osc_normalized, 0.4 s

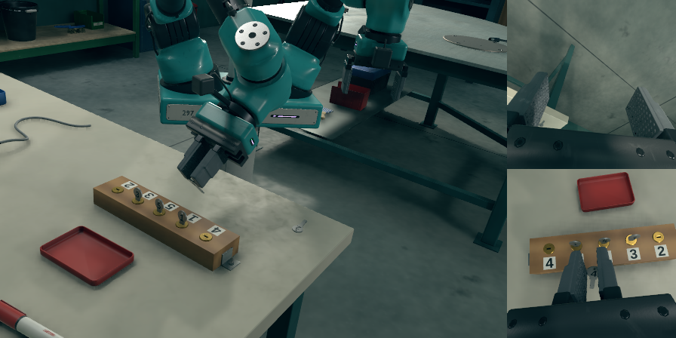R 801 -214 943, 47 -60 -64, -71 -69 13, 16. L 551 170 1007, 0 0 -100, 27 96 0, 94. Camera 1447 -294 1289, -86 23 -45, 20 97 12

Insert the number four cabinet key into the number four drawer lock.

[0.268, 0.071, 0.040, -0.407, -0.267, 0.087, 0.81, 0.000, 0.000, 0.000, 0.000, 0.000, 0.000, -1.00]
